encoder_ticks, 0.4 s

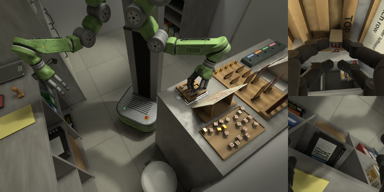R joints 7 -5 54 67 111 159 13, 503 -251 119, 0 0 -100, 0 100 0, 126, tips 18 -74 147, 18 74 147, -18 74 147, -18 -74 147. L joints 96 -46 73 75 90 -152 -148, 159 444 74, 43 -18 -89, 54 84 9, 14, tips 18 14 147, 18 -16 147, -18 -10 145, -18 10 145. Torso joints 731. Base. Camera 750 458 736, -52 -30 -80, -45 89 -4
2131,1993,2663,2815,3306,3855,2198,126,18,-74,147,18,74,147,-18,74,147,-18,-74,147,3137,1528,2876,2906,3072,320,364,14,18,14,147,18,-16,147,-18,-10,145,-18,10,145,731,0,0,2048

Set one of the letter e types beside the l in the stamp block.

2131,1993,2663,2815,3305,3855,2198,126,18,-74,147,18,74,147,-18,74,147,-18,-74,147,3129,1542,2877,2877,3066,314,378,1,18,6,144,18,-4,143,-18,-7,143,-18,6,143,731,0,0,2048
